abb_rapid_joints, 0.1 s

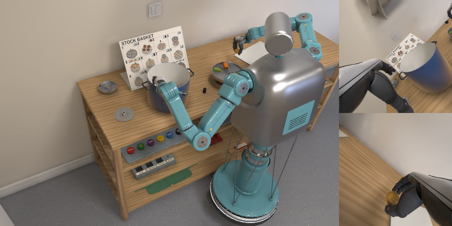R joints 109 43 -117 106 49 -62 89, 573 -223 941, 5 -1 -100, 98 -18 5, 41, tips 15 19 124, 21 74 125, 4 75 126. L joints -12 44 81 122 90 -97 -18, 292 520 1092, 34 -6 -94, -92 16 -34, 96, tips 15 12 123, 21 -106 124, 4 -106 125. Torso joints 296. Base. Camera -748 1096 2128, 61 -37 -70, -50 -87 3
T_ROB_R: MoveAbsJ [109.0,43.3,-117.2,105.9,49.4,-61.7,88.9], vmax, fine, tool0;
T_ROB_R: g_MoveTo 40.7;
T_ROB_R: Set_thumb [15.3,18.9,124.1];
T_ROB_R: Set_index [20.9,74.0,125.2];
T_ROB_R: Set_middle [4.0,75.1,125.5];
T_ROB_L: MoveAbsJ [-12.3,44.1,80.7,121.8,90.2,-97.0,-18.3], vmax, fine, tool0;
T_ROB_L: g_MoveTo 96.0;
T_ROB_L: Set_thumb [15.1,12.0,123.1];
T_ROB_L: Set_index [21.2,-105.6,124.2];
T_ROB_L: Set_middle [4.1,-106.2,125.3];
Set_torso [296.3];
Set_base [0.0,0.0,0.0];

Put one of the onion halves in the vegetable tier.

T_ROB_R: MoveAbsJ [112.1,46.6,-117.2,115.9,50.1,-57.8,80.6], vmax, fine, tool0;
T_ROB_R: g_MoveTo 25.8;
T_ROB_R: Set_thumb [15.4,23.0,123.7];
T_ROB_R: Set_index [20.8,71.8,125.7];
T_ROB_R: Set_middle [4.0,72.9,124.5];
T_ROB_L: MoveAbsJ [-12.3,44.1,80.6,121.7,90.1,-96.9,-18.3], vmax, fine, tool0;
Set_base [-0.2,-0.2,0.0];
